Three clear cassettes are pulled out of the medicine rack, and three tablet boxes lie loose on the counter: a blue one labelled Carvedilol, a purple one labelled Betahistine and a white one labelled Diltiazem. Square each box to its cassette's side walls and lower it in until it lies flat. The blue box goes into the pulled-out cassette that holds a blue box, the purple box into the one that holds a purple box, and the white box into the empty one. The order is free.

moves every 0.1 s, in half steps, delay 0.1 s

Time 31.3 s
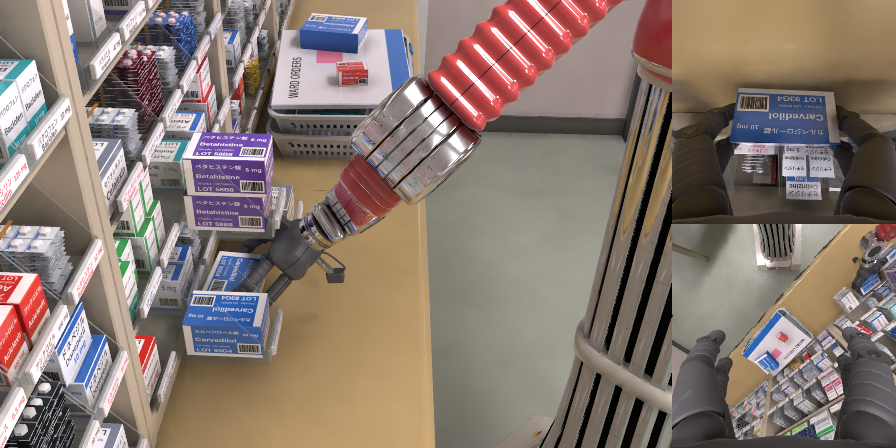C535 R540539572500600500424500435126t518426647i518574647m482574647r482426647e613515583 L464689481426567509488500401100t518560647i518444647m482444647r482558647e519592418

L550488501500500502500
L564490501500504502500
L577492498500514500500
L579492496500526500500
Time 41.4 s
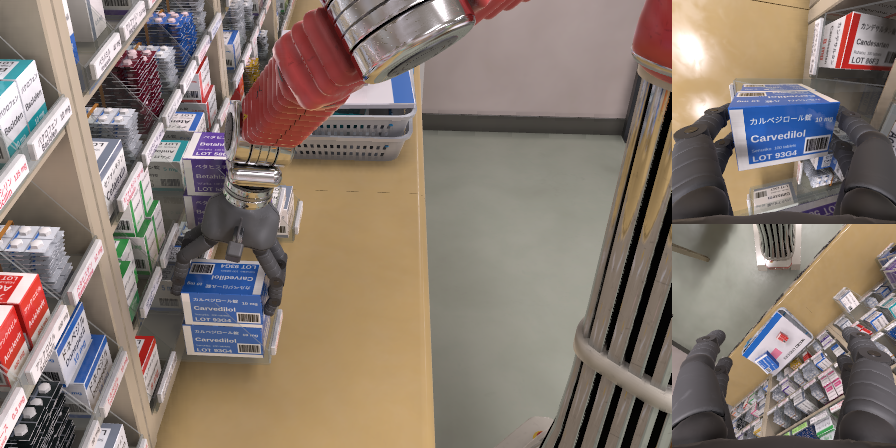C535 R540539572500600500424500435126t518426647i518574647m482574647r482426647e613515583 L463664448475597501403475506105t518561648i518440647m482440647r482559647e511550397

hold
Lt500501500i500499500m500499500
Lr500500501
Lt500503501i500498501m500498501r500502501
Lt500505500i500494500m500494500r500507500
L502498500t500504499i500494500
Li500497499
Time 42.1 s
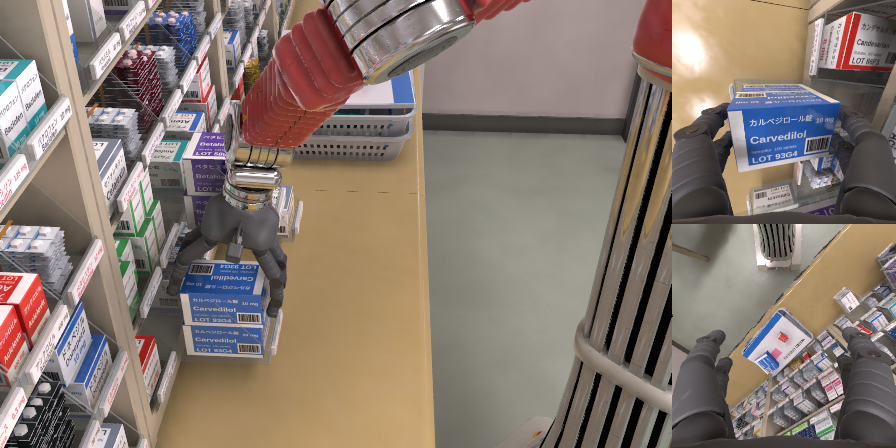C535 R540539572500600500424500435126t518426647i518574647m482574647r482426647e613515583 L463664448475597501403475506117t518567648i518434647m482434647r482565647e511550397

hold
hold
L502494498500500504500i500499500
L502490498501500508500
L504484498501500512500
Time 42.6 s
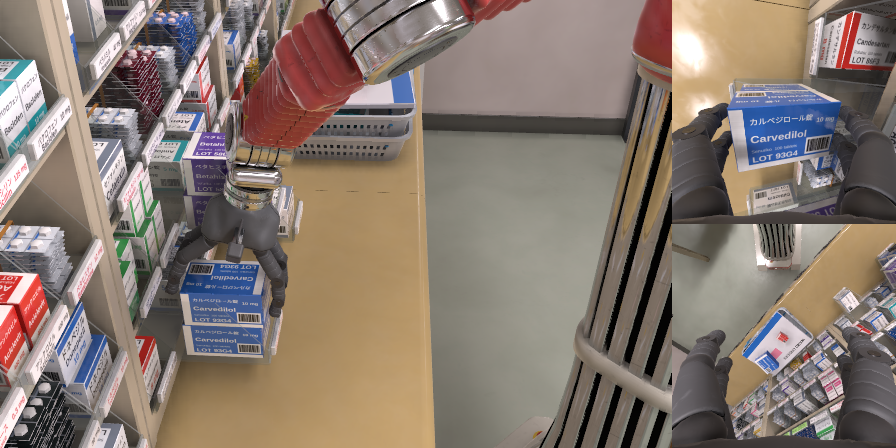C535 R540539572500600500424500435126t518426647i518574647m482574647r482426647e613515583 L463664448474597501404474506120t518568647i518432647m482432647r482568647e511550397

L508480497500500516500
L518476498502500516500
L528472497502500516500
L545460493501500512500
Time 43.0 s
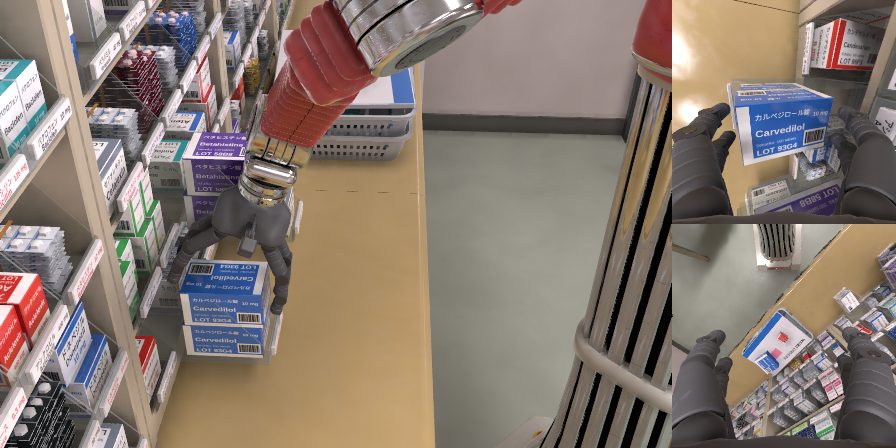C535 R540539572500600500424500435126t518426647i518574647m482574647r482426647e613515583 L465661448465594502407465506121t518569647i518432647m482432647r482568647e513547395

L564454488501500506500t500502500i500498500m500498500r500503500
L579454478t500505500i500495500m500494500r500506500
L586460467500500502500t500505500i500495500e528450467
L589470457e529452469
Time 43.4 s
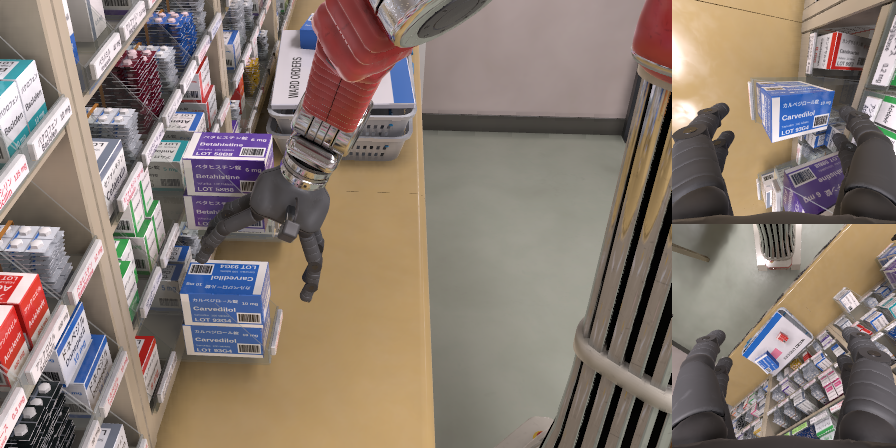C535 R540539572500600500424500435126t518426647i518574647m482574647r482426647e613515583 L477652445459591502409459506126t518571647i518429647m482429647r482571647e516538390

L587476453e531458471
L584482450
L573484457
L558488468
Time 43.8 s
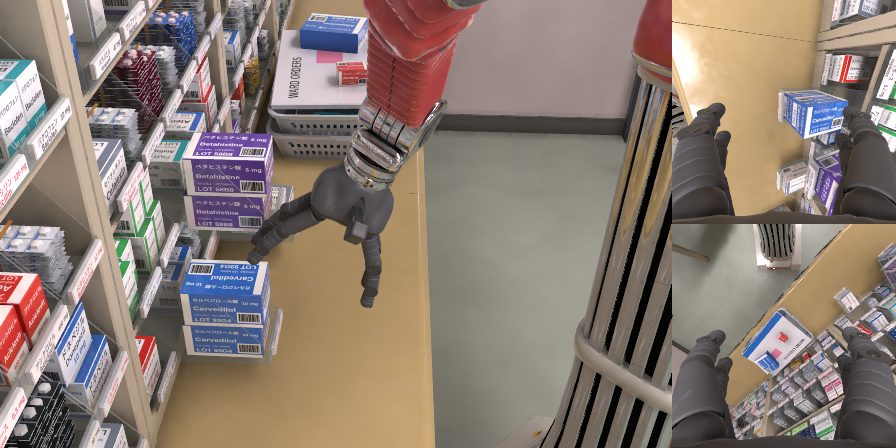C535 R540539572500600500424500435126t518426647i518574647m482574647r482426647e613515583 L495647436458591502409458506126t518574647i518426647m482426647r482574647e522529384

L538492478
L519496488
L507498495
hold
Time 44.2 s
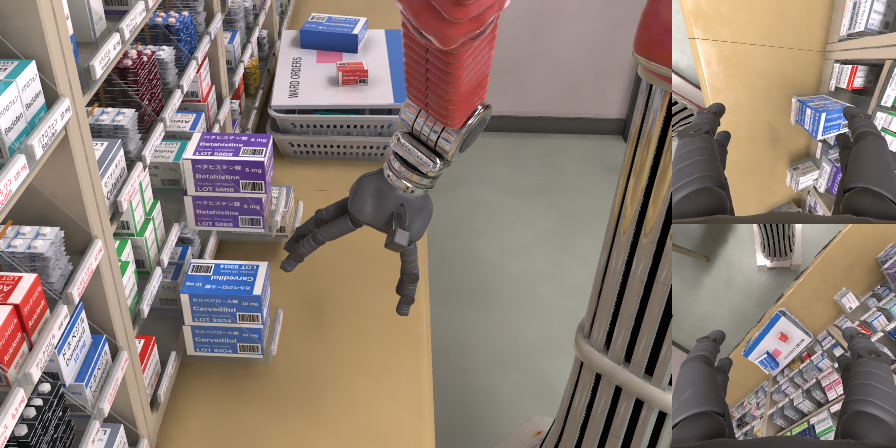C535 R540539572500600500424500435126t518426647i518574647m482574647r482426647e613515583 L503645431458591502409458506126t518574647i518426647m482426647r482574647e525525382

hold
hold
hold
hold
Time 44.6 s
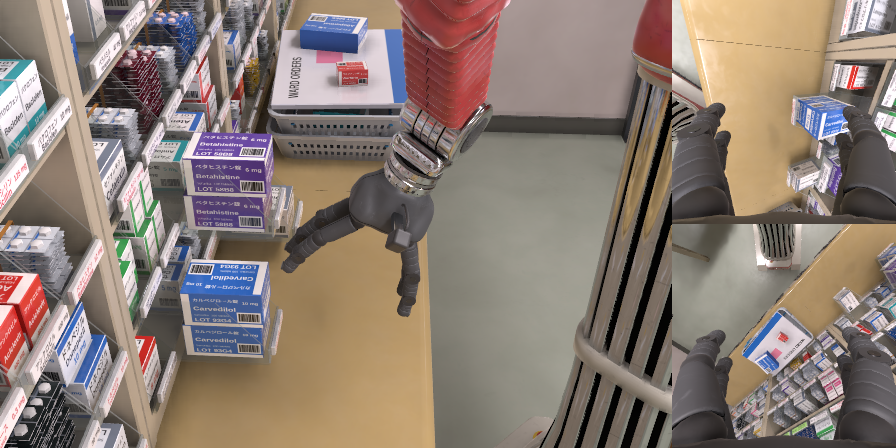C535 R540539572500600500424500435126t518426647i518574647m482574647r482426647e613515583 L504645431458591502409458506126t518574647i518426647m482426647r482574647e525525382

hold
hold
hold
hold
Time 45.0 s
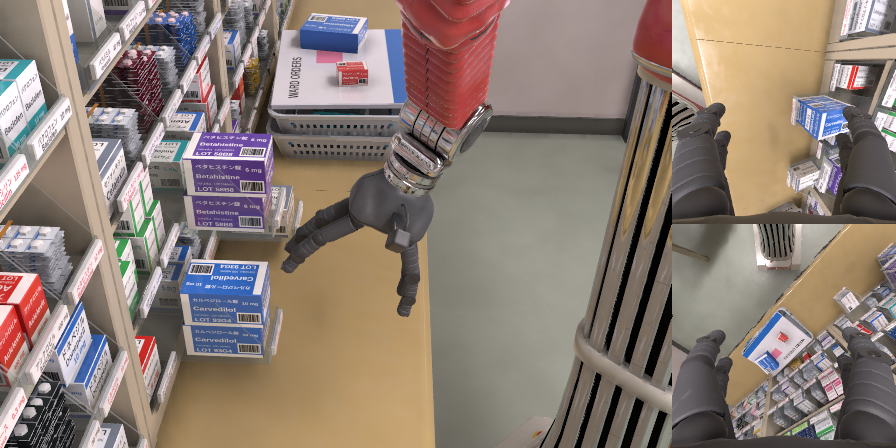C535 R540539572500600500424500435126t518426647i518574647m482574647r482426647e613515583 L503645431459591502409458506126t518574647i518426647m482426647r482574647e525525382

done
